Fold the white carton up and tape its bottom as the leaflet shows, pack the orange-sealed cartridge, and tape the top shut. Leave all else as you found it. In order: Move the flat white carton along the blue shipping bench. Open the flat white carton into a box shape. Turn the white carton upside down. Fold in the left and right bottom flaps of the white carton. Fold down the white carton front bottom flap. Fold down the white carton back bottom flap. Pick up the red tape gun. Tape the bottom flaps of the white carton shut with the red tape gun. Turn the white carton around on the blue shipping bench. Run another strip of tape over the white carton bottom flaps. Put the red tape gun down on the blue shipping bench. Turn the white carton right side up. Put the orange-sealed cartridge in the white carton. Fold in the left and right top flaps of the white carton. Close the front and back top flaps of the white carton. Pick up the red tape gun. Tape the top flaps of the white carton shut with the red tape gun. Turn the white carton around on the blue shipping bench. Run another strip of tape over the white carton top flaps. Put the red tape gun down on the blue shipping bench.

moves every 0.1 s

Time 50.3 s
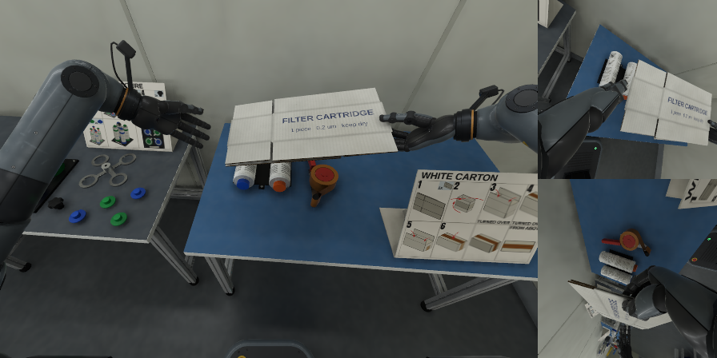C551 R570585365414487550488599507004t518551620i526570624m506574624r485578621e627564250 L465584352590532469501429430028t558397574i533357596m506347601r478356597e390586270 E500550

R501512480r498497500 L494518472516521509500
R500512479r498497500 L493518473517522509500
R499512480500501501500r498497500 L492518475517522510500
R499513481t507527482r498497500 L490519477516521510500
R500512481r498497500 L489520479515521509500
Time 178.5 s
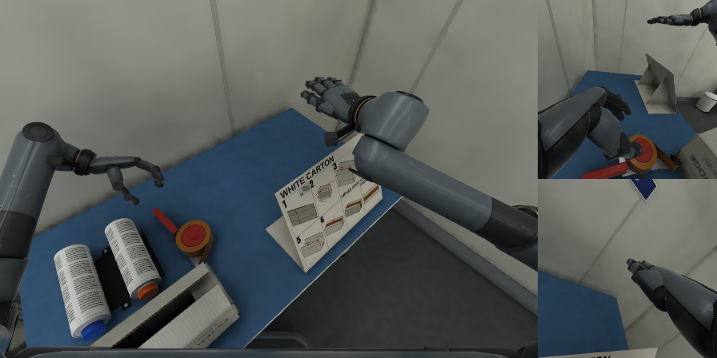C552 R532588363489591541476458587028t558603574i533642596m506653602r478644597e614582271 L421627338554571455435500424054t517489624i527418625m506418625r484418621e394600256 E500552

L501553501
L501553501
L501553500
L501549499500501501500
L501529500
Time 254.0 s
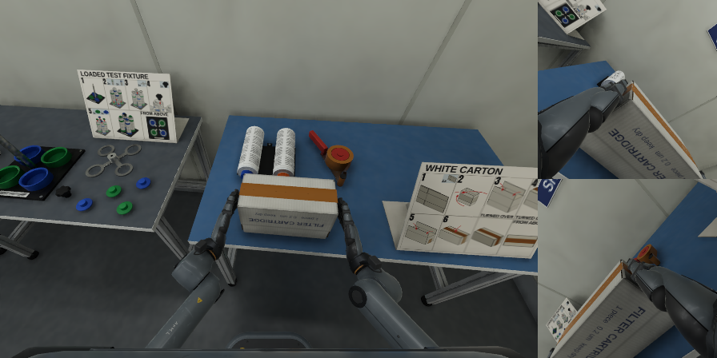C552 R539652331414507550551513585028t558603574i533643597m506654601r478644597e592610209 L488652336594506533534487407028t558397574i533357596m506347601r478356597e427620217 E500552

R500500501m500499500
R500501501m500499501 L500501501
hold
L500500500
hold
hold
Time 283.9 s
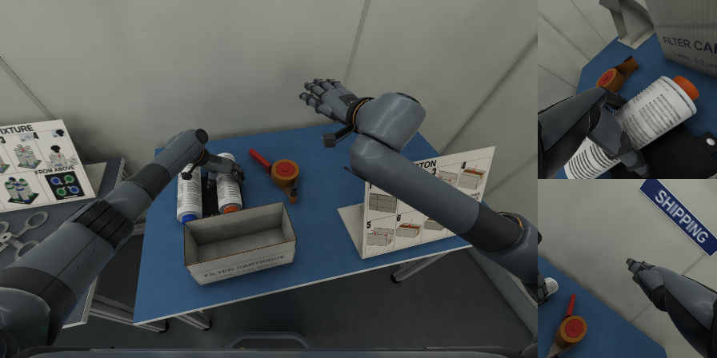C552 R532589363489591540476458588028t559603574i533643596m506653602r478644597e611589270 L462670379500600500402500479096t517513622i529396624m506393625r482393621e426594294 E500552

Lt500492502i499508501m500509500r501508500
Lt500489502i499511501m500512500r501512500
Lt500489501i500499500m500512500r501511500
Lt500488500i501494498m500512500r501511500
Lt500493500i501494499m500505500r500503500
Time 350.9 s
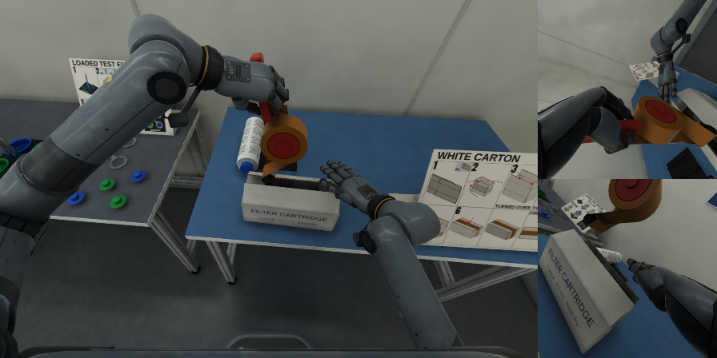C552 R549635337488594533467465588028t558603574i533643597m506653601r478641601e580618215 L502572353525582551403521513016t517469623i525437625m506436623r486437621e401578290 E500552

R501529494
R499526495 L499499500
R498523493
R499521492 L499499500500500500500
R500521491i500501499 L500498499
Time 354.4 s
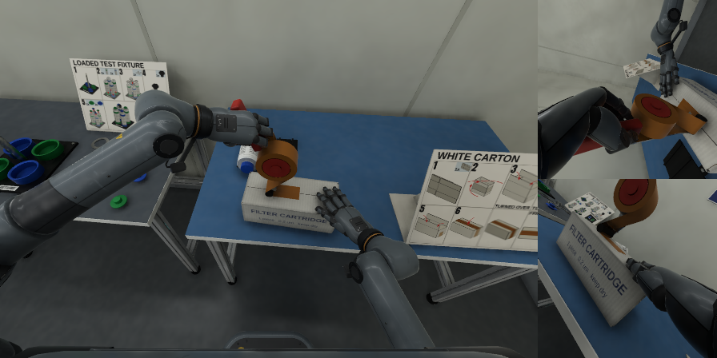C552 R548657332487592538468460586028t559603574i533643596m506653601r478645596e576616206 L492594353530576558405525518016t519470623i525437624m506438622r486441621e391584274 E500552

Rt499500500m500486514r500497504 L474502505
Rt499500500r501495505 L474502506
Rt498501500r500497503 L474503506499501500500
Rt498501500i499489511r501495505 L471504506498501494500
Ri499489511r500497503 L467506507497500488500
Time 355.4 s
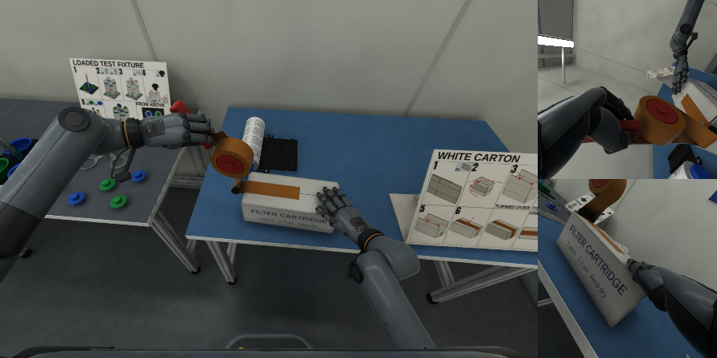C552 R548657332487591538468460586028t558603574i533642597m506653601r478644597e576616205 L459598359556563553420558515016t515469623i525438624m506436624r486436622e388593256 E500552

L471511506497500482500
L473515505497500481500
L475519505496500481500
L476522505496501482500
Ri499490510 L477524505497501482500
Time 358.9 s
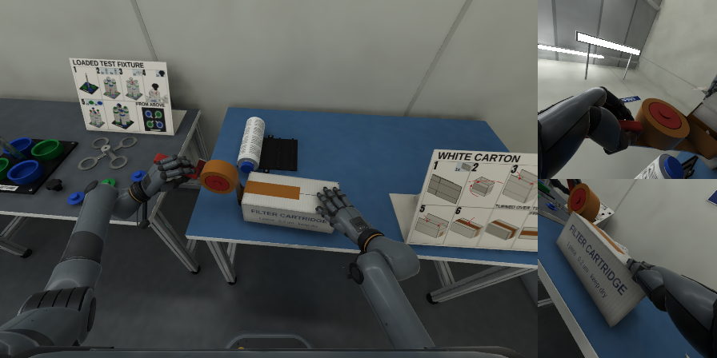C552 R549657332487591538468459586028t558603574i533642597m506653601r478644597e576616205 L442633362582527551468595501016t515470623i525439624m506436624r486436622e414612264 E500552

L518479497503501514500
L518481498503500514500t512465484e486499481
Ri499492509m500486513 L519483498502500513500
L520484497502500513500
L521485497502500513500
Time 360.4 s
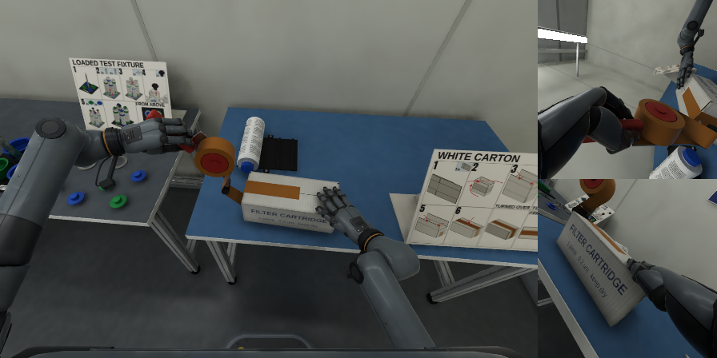C552 R549657332487591538468460586028t558603574i533643596m506653601r478645597e577616205 L446601361557562555423563509016t521470623i525438625m506438623r486441621e393599253 E500552

Rm500484514r500497503 L486458503t503466485r500504499
Rm500484515 L488457503e489483508
L489456503
Rm500483515 L490459503
Rm500484515 L494474502
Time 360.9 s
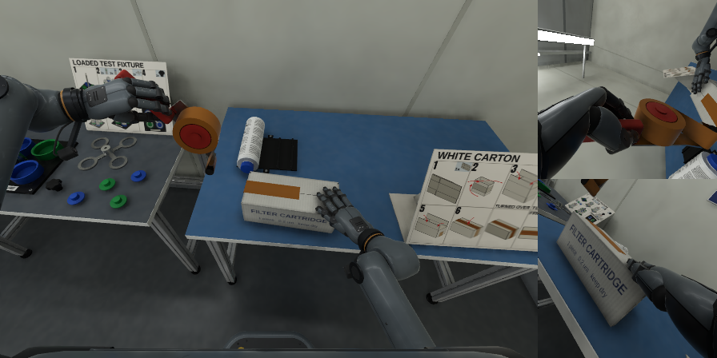C552 R548657332487591538468460586028t558603574i533643596m506653601r478644597e577616205 L439578362557562555423563509016t520470623i525438625m506438623r486440621e387591258 E500552

L498491502
Lt503466485m500508496r500505498
hold
Ri499492509
hold
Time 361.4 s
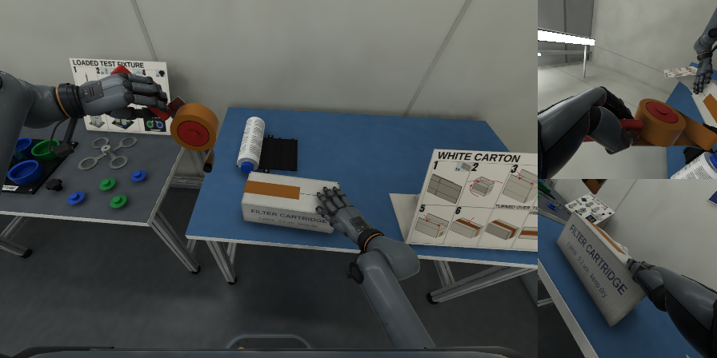C552 R548657332487591538468460586028t558603574i533643596m506653601r478644597e576616205 L439578362557562555423563509016t520470623i525438624m506438623r486440621e387590258 E500552

Lt502466486r500506498
Ri499492508 L502500501
Ri499491509
hold
Ri499492508m500484515
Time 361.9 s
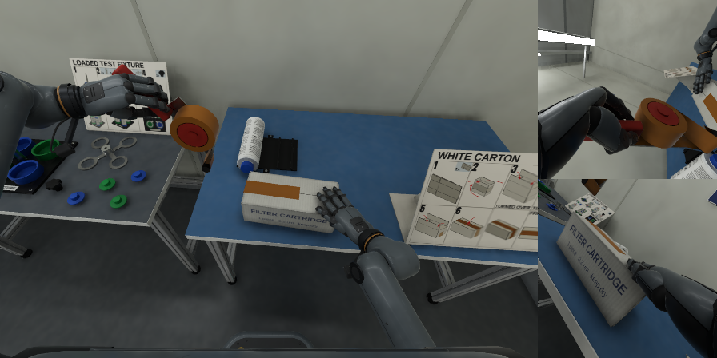C552 R548657332487591538468459586028t558603574i533643597m506653601r478644597e577616205 L439578362557562555423563509016t517471623i525439624m506438623r486439622e387590258 E500552

Lt504464485i498521491r500507497
R501504496
R500487497r500497504
R497472503491501497500
R492462511489503497500i500499501m500487511r500501499
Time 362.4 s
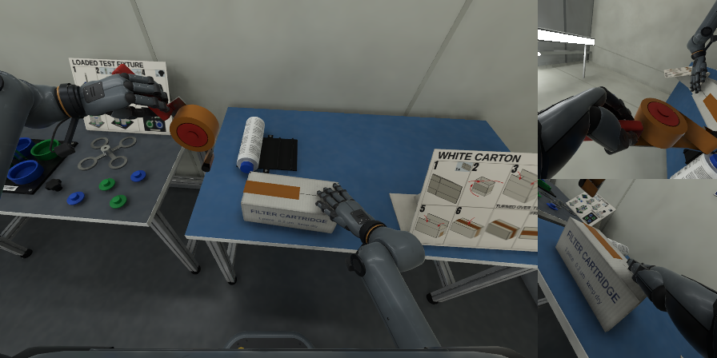C552 R547648332489595531468468589017t558603574i532635604m506639615r478642600e576616207 L439578362557562555423563509016t517471623i525440624m506438623r486439621e387590258 E500552

R487459520487505496500i501506494m500502498r500502497
R482461526486507495500i501507493m500513489
R480461530485508496500m500515486e490512575
R480462531485509496500i500502497m500510490r500501499e496503582
R485470524488507496500m500504495e496497566
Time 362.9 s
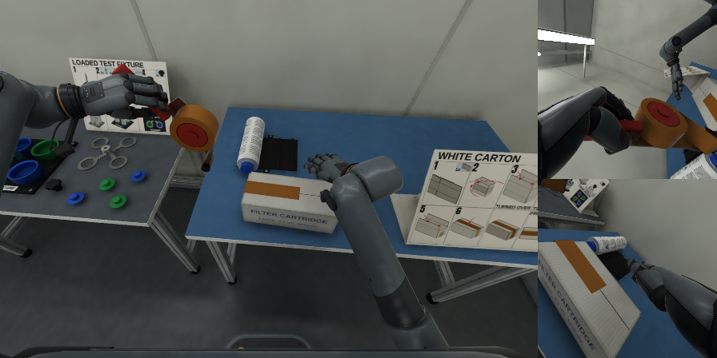C552 R538628345499600506480494598027t558603574i533642597m506652603r478644597e571623241 L439578362557562555423563509016t517471623i525440624m506438623r486439621e387590258 E500552

R494485510
R499495501
hold
hold
hold
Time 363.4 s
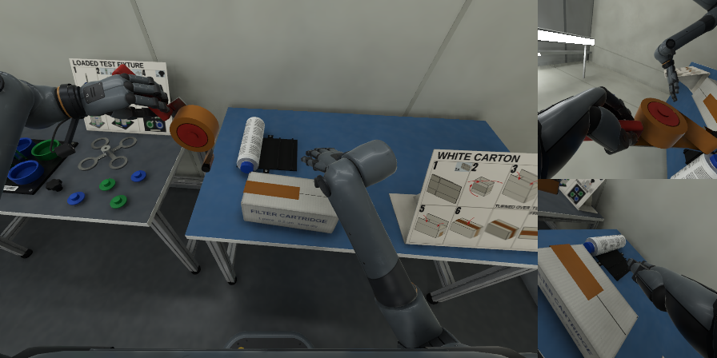C552 R537626347500600503481497598028t558603574i533642596m506653602r478644597e570623249 L439578362557562555423563509016t517471623i525440624m506438623r486439621e387590258 E500552

hold
Rt513491504i500499502m500499501
Rt528460520i499495505m500494503r500498502
Rt518422537i499492507m500489505r500496503
Rt479393538i499490508m500483504r501490506
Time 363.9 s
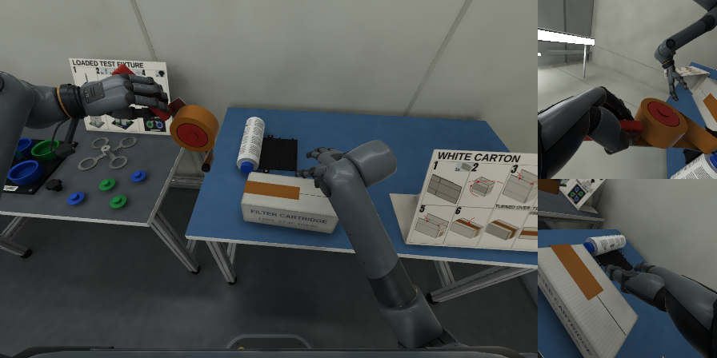C552 R537626347500600503481497598069t584554601i533636602m506644606r478641600e570623249 L439578362557562555423563509016t517471623i525440624m506438623r486439621e387590258 E500552

Rt439395517i499492505m500485502r501491504
Rt442432501
Rt461464489r500497500
Rt487485489r500497501
Rt493494493
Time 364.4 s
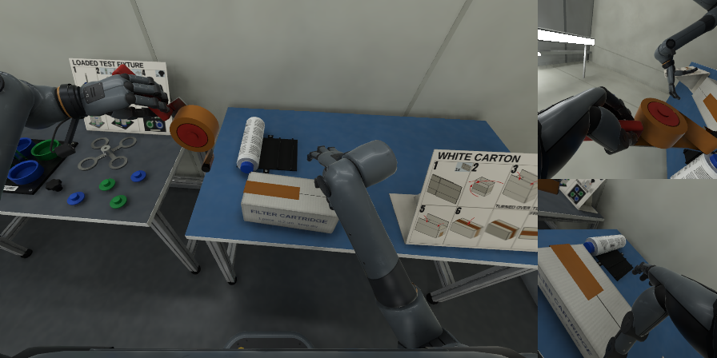C552 R537626347500600503481497598096t520464608i532630606m506631608r479631603e570623249 L439578362557562555423563509016t517471623i525440624m506438623r486439621e387590258 E500552

hold
hold
R494501500500481500500
R488501501500461501500
R487500503500455501500
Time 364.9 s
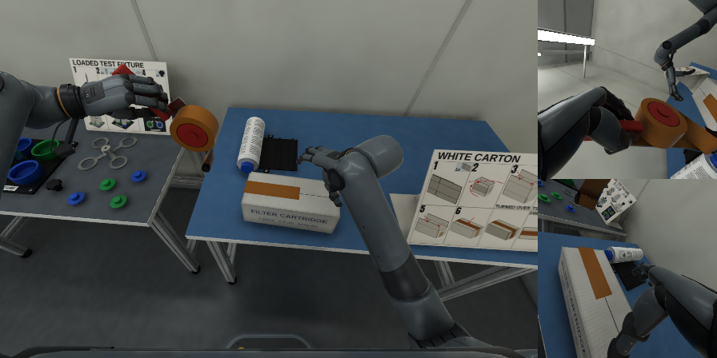C552 R533626347499600503447497585096t517463606i532630606m506631608r480631604e575621252 L439578362557562555423563509016t517471623i525440624m506438623r486439621e387590258 E500552

R488501503499455501500
R487501503499454501500e513486531
R487501502500454502500e507485534
R487501502500454502500e505482536 L499499499
R488502502499455501500e500480539
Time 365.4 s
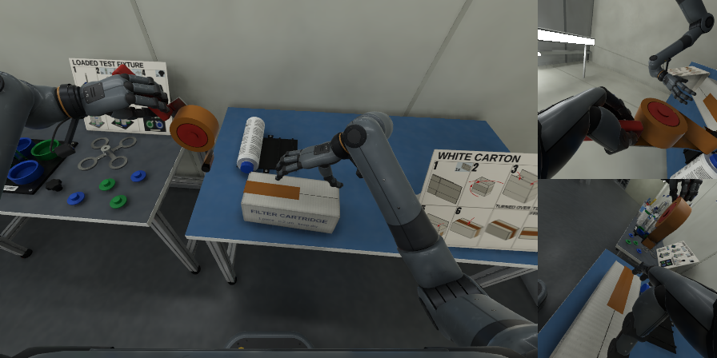C552 R526628348498600501401498514096t517464606i532630606m506631608r480631604e582613269 L439578362557562555423563509016t517471623i525440624m506438623r486439621e387590258 E500552

R489503502499455501500 Li498520491
R489504502499454502500e501469542
R489505502500454502500e507459545
R491506502500455501500e503454544
R492507502499455501500e492453542
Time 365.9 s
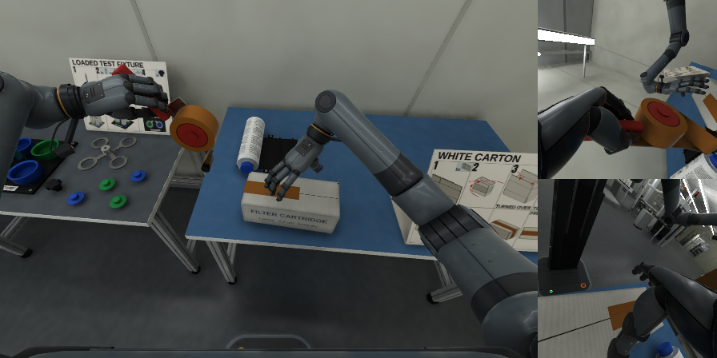C552 R520631349498600497427497432096t517464606i532630606m506631608r480631604e582594292 L439578362557562555423563509016t517471623i525440624m506438623r486439621e387590258 E500552

R492507501499456501500e482454538
R492509501500459501500e476459531
R493511501501463501500e472467525
R496517501501475500500e477480514
R498524500500488500500e482496505
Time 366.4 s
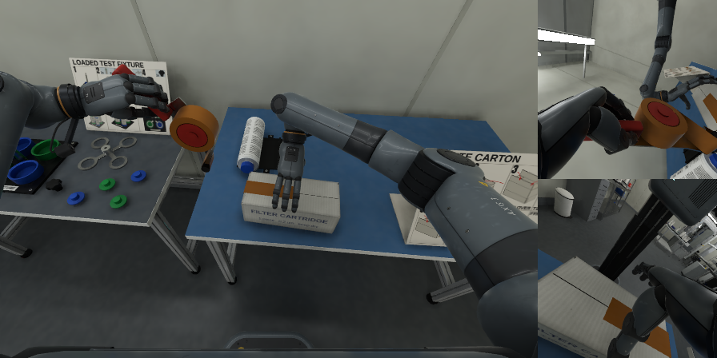C552 R517639350500600496482496402096t517464606i532630606m506631608r480631604e570575307 L439578362557562555423563509016t517471623i525440624m506438623r486439621e387590258 E500552

R500529499e486507500
R501528499
R501518499501500500500
hold
hold
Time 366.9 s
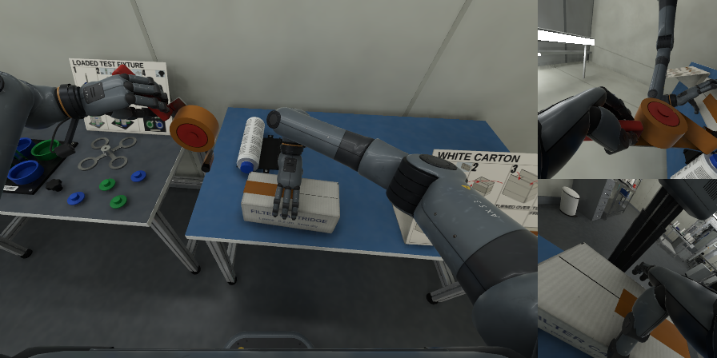C552 R517648350500600497484497401096t517463606i532630606m506631608r480631604e565578307 L439578362557562555423563509016t517471623i525440624m506438623r486439621e387590258 E500552

hold
R500502499t500503502i500497503m500497503r500497503
Rt500507506i499492507m500491507r501492507
Rt500512510i499489510m500488510r501488510
Ri499488509m500487509r501488509
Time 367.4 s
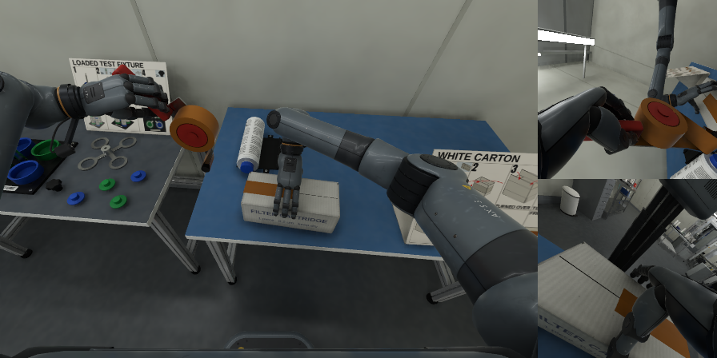C552 R517648351500600498484498401096t517467610i531621614m506622616r481622612e566578307 L439578362557562555423563509016t517471623i525440624m506438623r486439621e387590258 E500552

Rt500508506i499490507
Rt499506503i500500499m500502498r500498501
Rm500505496
Rt499507504i501503497
Rt500507504i500501499
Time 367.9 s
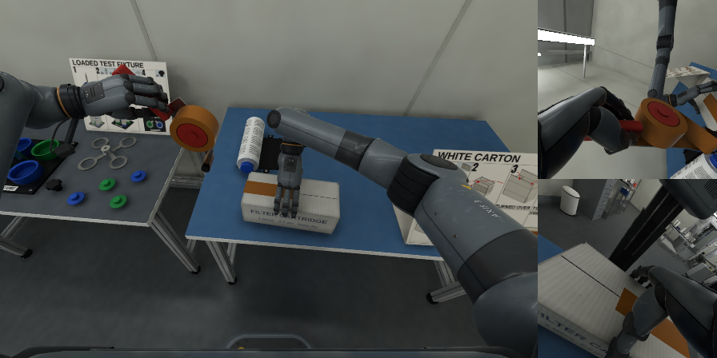C552 R517648351500600498483498401096t517471614i531620614m506622615r481618614e565578307 L439578362557562555423563509016t517471623i525440624m506438623r486439621e387590258 E500552

hold
hold
R499500495499513500500i500498501m500499500
R500500493499526500500t498499499i500497501r500497501
R502500494500531500500t500501502i499492505m500495504
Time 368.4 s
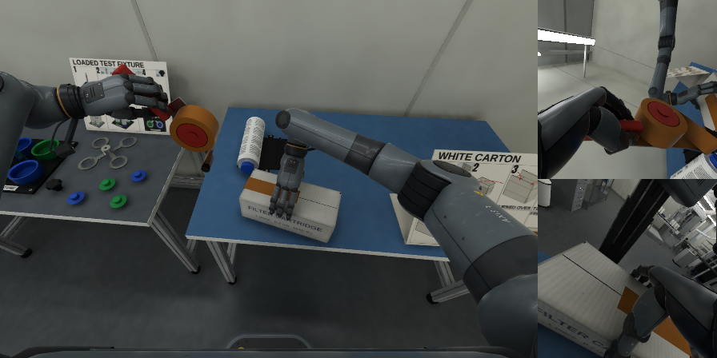C552 R517648349499600497460497408096t516477616i531620614m506621615r481620613e571579305 L439578362557562555423563509016t517471623i525440624m506438623r486439621e387590258 E500552

R502500495500532500500t501505503i499492505m500495504
R501500496500532500500t502508504m500495503e534505485
R501501497499532500500t503510504i499492504 Li499519492
R502501498499533500500t503511505i499491504
R502501498500533500500t503513506
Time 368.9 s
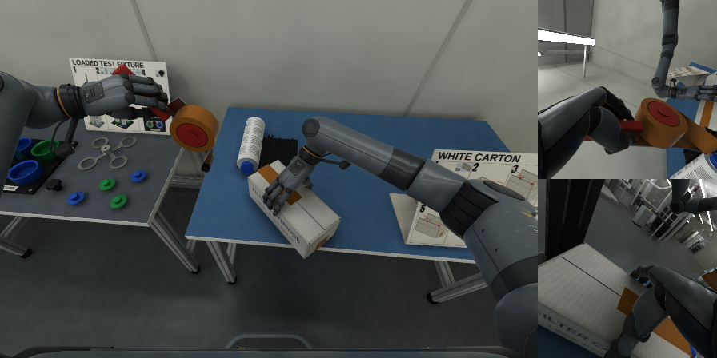C552 R517648347498600497416497446096t516474616i531619616m506619617r481619613e588583297 L439578362557562555423563509016t517471623i525439624m506438623r486439621e387590258 E500552

R501501499501532500500t503513506r500496502
R501501499501532500500t503515507
R501502499500533500500t503517507i499491504r500496502
R501502499500533500500e523499480
R501503499500533499500t504519507i499490504r500495502
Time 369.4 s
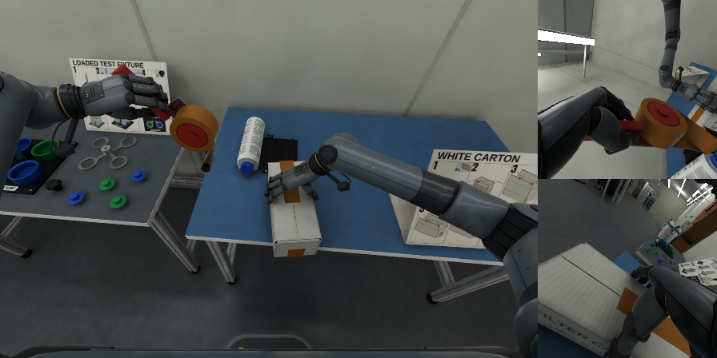C552 R517648347497600499400497501096t516475616i531619615m506619617r481620613e601584287 L439578362557562555423563509016t517471623i525439624m506438623r486439621e387590258 E500552

R502503499501533499500
R501503499501532499500t503519507i499488505m499495501r500494503
R501502500500532499500
R501502500500533499500t502520508i499487506m499494502r500493503
R501503499500533499500e497527477
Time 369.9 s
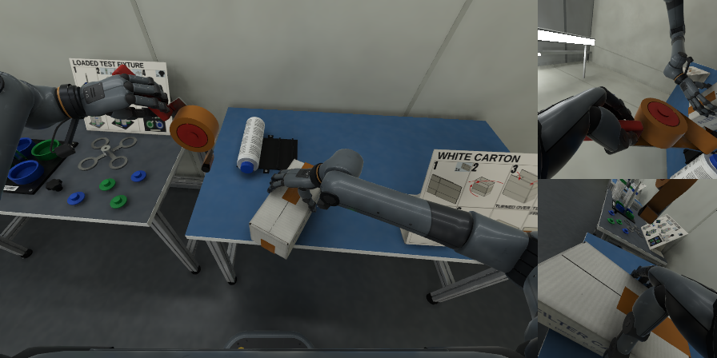C552 R517648347497600502417497556096t517475616i531619615m506619617r481619614e607588276 L439578362557562555423563509016t517471623i525439624m506438623r486439621e387590258 E500552

R501503498500533499500t503523508i499486506m499494502r500492503
R501504499500533499500t504526509m499495501r500493503
R501504500500533499500t505527509m499495501r500493503
R501504500500533499500t504527509i499485506m499494502r500493503
R502504501500533498500t504527508i499484506m499493502r500492504
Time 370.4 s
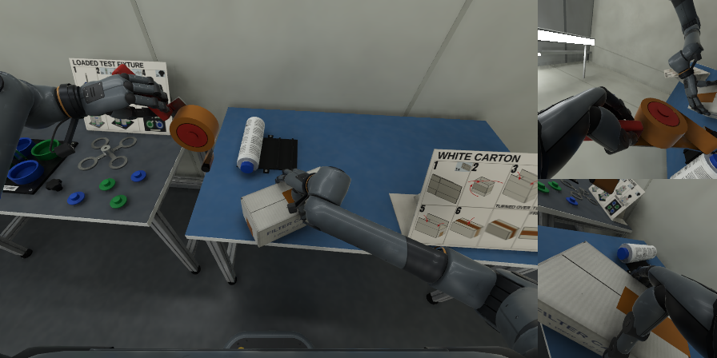C552 R517647347498600503463496593096t517477617i531619615m506619617r481619613e600603267 L439578362557562555423563509016t517471623i525439624m506438623r486439621e387590258 E500552

R502504502500533498500
R502504502500533499500t503528509i499482507m499492502r500491504
R502504502499531499500t502528508m499492502r500489504
R501504501499521499500t502529508i498481507m499492502r500489504
Rt503531509m499492502r500489504
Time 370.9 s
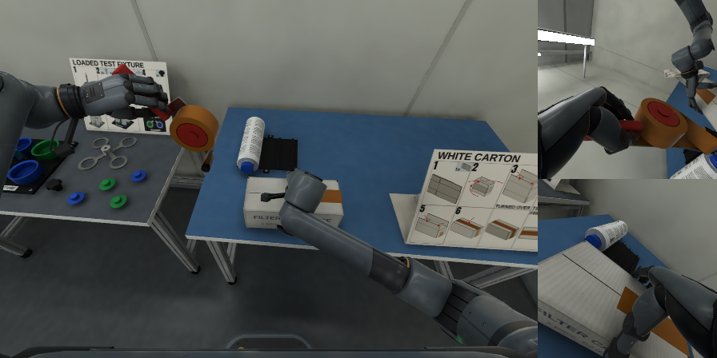C552 R517647349500600504507496600096t517478617i531619615m506619617r481619614e586613265 L439578362557562555423563509016t517471623i525439624m506438623r486439621e387590258 E500552

Rt503532509i498480507m499491502r500489504
Lr500508496
Rt502525508i499485506m499493502r500491504 L501499500
Rt501508504i500495503m500498501r500497501 L505499499500500500500
Rt500499500i500501500m500501500r500501500 L509499498
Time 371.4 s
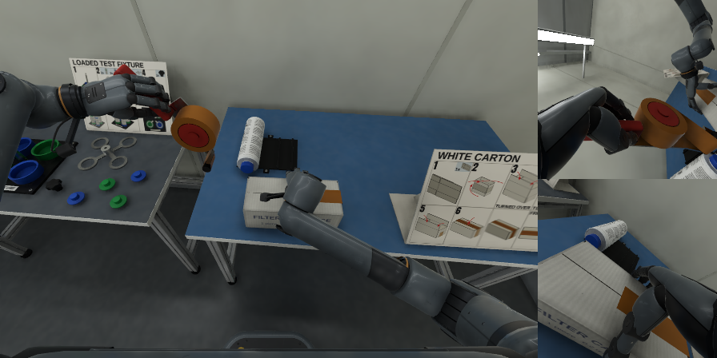C552 R517647349501600504507496600096t517475616i531620615m506619617r481620614e586613265 L440578362556562555422563509016t517471623i525439624m506438623r486439621e387590258 E500552

Rt500499500i500501499m500502499r500501499 L511499498501499501500
Rt500499500i500501499m500502498r500502498 L512499498
Rt500499499i500501498m500502497r500502498 L512499497500500501500
Rt500496496i501505496m500506495r500504496 L511499497500500501500
Rt501491490i501509492m500509492r499510491 L511499498500500501500
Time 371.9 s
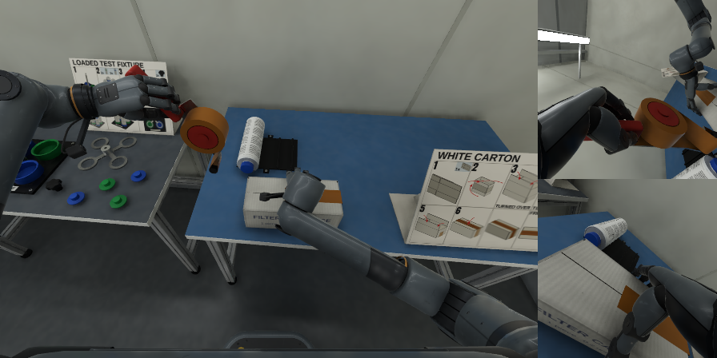C552 R517648348501600502508498600096t516468612i531625611m506625613r480624610e585613265 L446578361554563555421560509016t517471623i525439624m506438623r486439621e387590257 E500552

R502501500t501493491i501508493m500508493r499508492 L513499498500499501500r500507497e497495498
R501496500t501495492i500504496m500505496r499505495 L520499496501499502500
R501490500t501496494r500501499 L527499493501499504500
R502484501i500499501 L533499492501498505500
R506483500t499496496 L537499491501498505500
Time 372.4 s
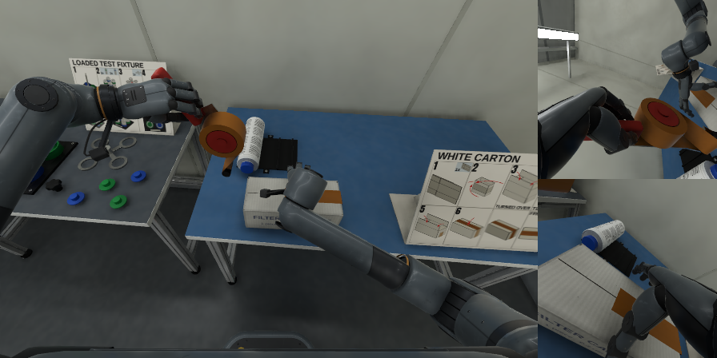C552 R518643348501600503509497600096t518466608i532630606m506631607r479631603e586612266 L460579358547567557416553507016t517471623i525439624m506437623r486439621e385587257 E500552

R516486498t499496497 L541499491501498505500
R528490497500499500500t499497498e522493491 L544498490501498505500
R539495496500498500500e530489484 L546498489501498506500
R546498495500498500500e533487477 L548499489501498507500
R544501495e530487476 L547499490501498506500
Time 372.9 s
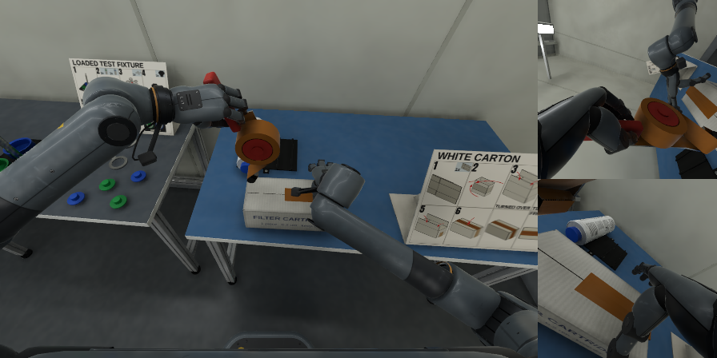C552 R537640347501600503506497600096t517463606i532630606m506631607r479631603e598608259 L484580353536572559409542504016t517471623i525439624m506437623r486439621e384580265 E500552

R538504496500499500500 L545499490501498505500
R525509498 L539498491502498505500
R513513499 L534498492502498505500
R505516499 L531499493501499504500
R502516499 L528499494501499503500
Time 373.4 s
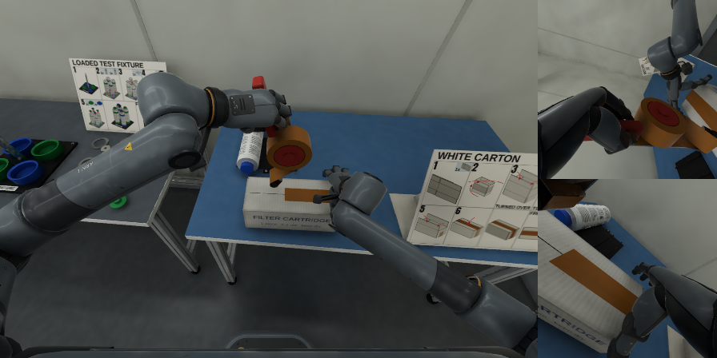C552 R546645346501600503506497600096t517463606i532630606m506631607r479631603e605605251 L502580349527574561406533502016t517471623i525439624m506437623r486439621e395584280 E500552

R500511499 L517499496
hold
hold
hold
L499499499500500500500
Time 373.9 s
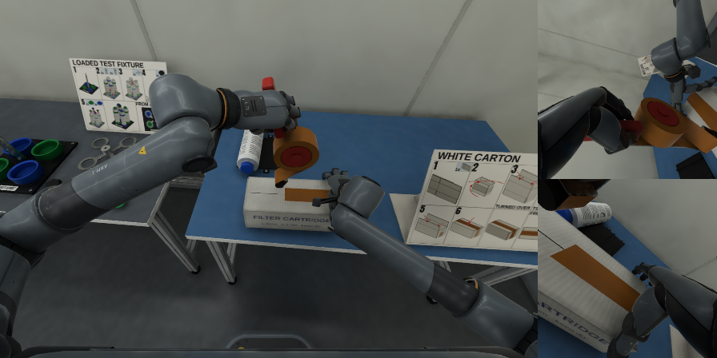C552 R546648346501600503506497600096t517463606i532630606m506631607r479631603e604605250 L507580348526574562405532502016t517471623i525439624m506437623r486439621e399586283 E500552

hold
R501499499
hold
hold
hold
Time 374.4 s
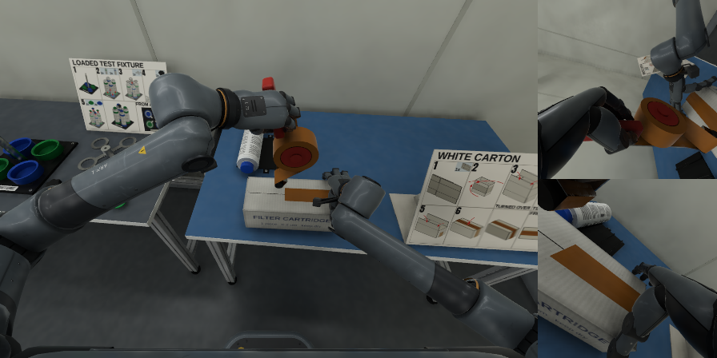C552 R546648346501600503506497600096t517463606i532630606m506631607r479631603e604605250 L507580348525574562405531502016t517471623i525439624m506437623r486439621e399585283 E500552

Rt500506504i499494505m500494505r501494505
Rt499508508i499489509m500489509r501489510
Rt500512510i499488510m500488510r501489510
Rt500507506i500499500m500488509r501488509
R500501498t500504502i500496502m500500499r500496503
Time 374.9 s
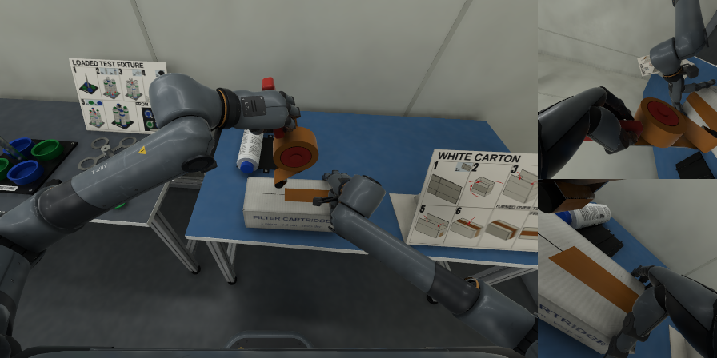C552 R546647346501600504506496600096t517472614i531624612m506622617r481617615e604605250 L507580348525574562405531502016t517471623i525439624m506437623r486439621e398585283 E500552

Rt499516507i500490504m500496499
Rt499530511i499482508m500492500
Rt500533512i499480508m500489502
R500502499i499478509m500488504r500499500
Rt500528509i499478509m500487504
Ri499478509
Ri499478509
hold
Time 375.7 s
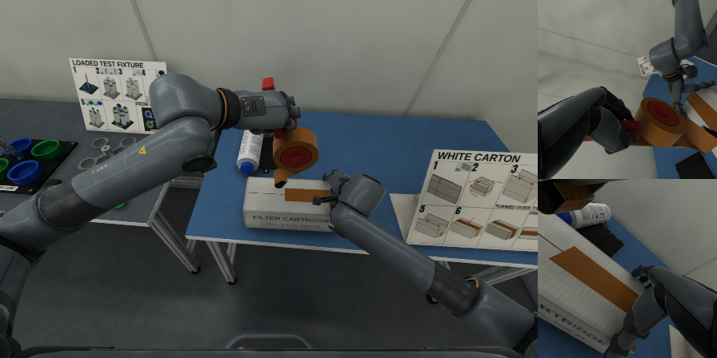C552 R546647346500600503506497600096t516478618i531622613m506622615r481617615e604605251 L507580348525574562405531502016t517471623i525439624m506437623r486439621e398585283 E500552

L510503498499502500500
L527511497498504501500
R500502498500499500500t501528509i499478508m500487503 L531516496498505501500
L521516497
L509515498500502499500
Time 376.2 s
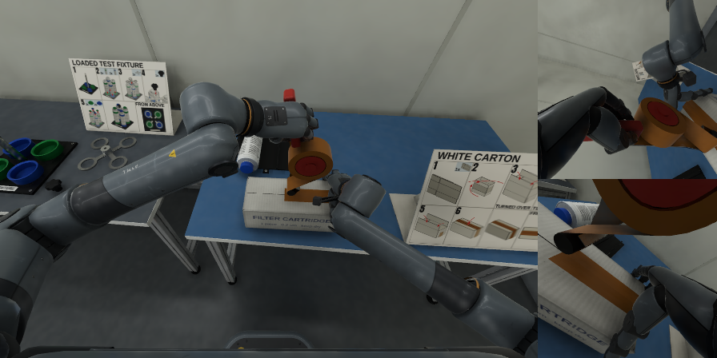C552 R546647346500600503506497600096t516477617i531621613m506621615r481617615e604605250 L517586347527576558405529506016t517471623i525439624m506437623r486439621e405588287 E500552

L501514498500501499500
R500503498t501527509i499479508 L499514498
L500514498
L494510500
L482504501
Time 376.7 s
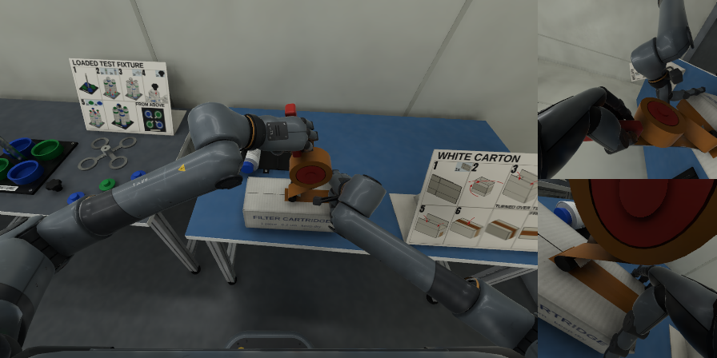C552 R546647346500600503506497600096t517477617i531622613m506621615r481617615e604605251 L517593347528576559405530507016t517471623i525439624m506437623r486439621e404591284 E500552

L472504501
L469503502t505465485r500505498
Rt501526509i499478508m499487504 L469502502e479490484
L470502502e481489484
L471502502e480485484
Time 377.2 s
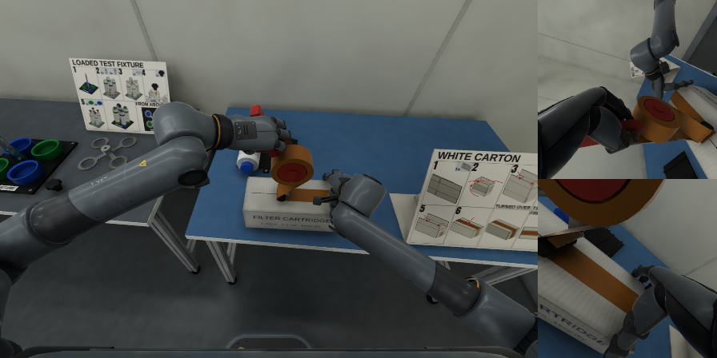C552 R546647346500600503506497600096t517477617i531621613m506621616r481617615e604605251 L501594348529576558405531507016t519470624i525438624m506438622r486441620e393586275 E500552

L471502502
Rt501525508i499478508m499486503 L470502501
L470501502t502465484m500507497r500503499
L470501502
L471501502
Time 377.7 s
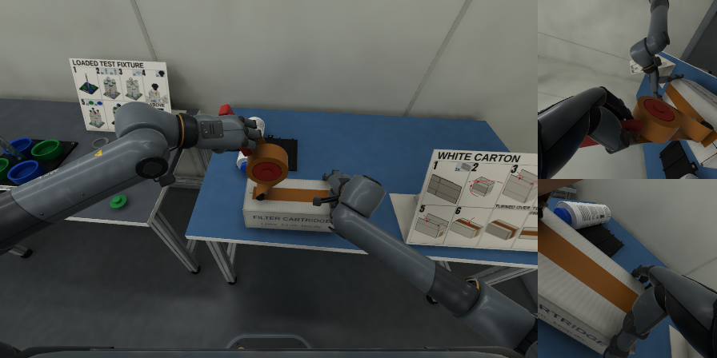C552 R546647346500600504506496600096t517478618i531621613m506621616r481617615e604605250 L486594349529576558405531507016t519470624i525438624m506438622r486441620e382576266 E500552

L470502502499500497500
L467505502498500490500e489495473
L465506502499500486500e495511470
Rt500522508i499478508m499486504 L465506503499500484500
L465506503499500483500
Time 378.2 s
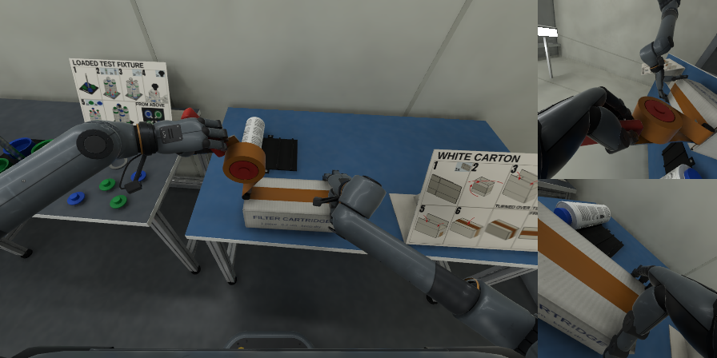C552 R546647346500600504506496600096t517477618i531621614m506620616r481617615e604605250 L468596350544570557413549506016t518470624i525438624m506438623r486440620e379578252 E500552

L465506502499500482500t501465484r500504499
Rt500524509i499479508 L467506502499500482500
L469509501499500482500
L471513501499500481500t505465485r500508497e520530491
L473517501499500481500
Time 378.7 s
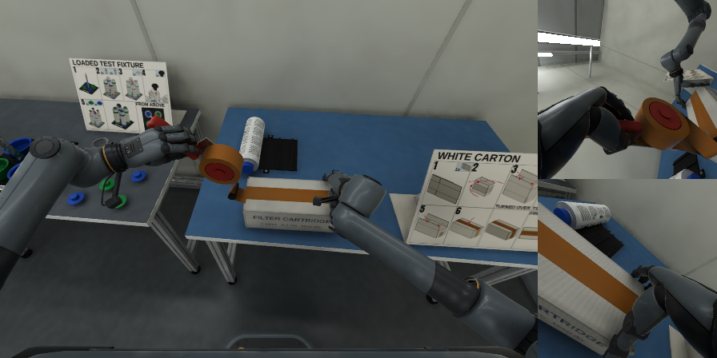C552 R546647346500600504506496600096t517475616i531620614m506620616r481617615e604605250 L451601351564553556434575505016t514471623i525440624m506436623r486436622e388597241 E500552

Ri499480507m499488503 L474520502498500481500
L476523502498501481500
R500503498 L477524502499501480500
Rt500523508i499479507m499487503 L477525501499500480500t508465484i499518492e532525511
Ri499480507m499487503 L479524501499500481500e535523514
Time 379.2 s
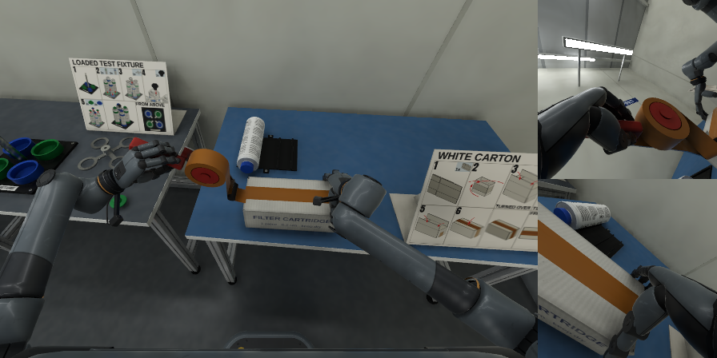C552 R547647346500600504506496600096t517475617i531620614m506619616r481617615e605605250 L437613352578529555463593503016t514471623i525440624m506436623r486437622e402610243 E500552

Ri499480507m499487503 L483524500499501483500e528516517
Ri499480507m499487503 L489521500499501486500
Ri499480507m499487503 L495518500499500491500
Ri499480507m499487503 L499516500499500495500
Ri499480507m499487503 L501515500500500496500
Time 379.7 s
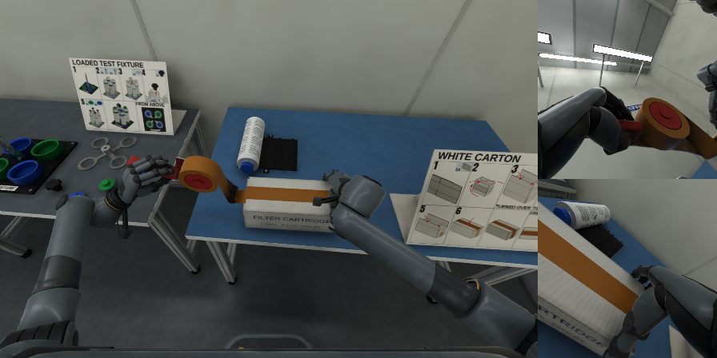C552 R547647346500600504506496600096t517477617i531619614m506619616r481617615e604605250 L432624352583513555483599502016t515471623i525440624m506436623r486437622e411615250 E500552

Ri499480508m499487504 L502510500
Ri499480508m499487504 L501504500
Rt499521508i499480508m499487504 Lt508464485r500508497
Ri499479507m499486503 L500499499
Ri499480507m499487503
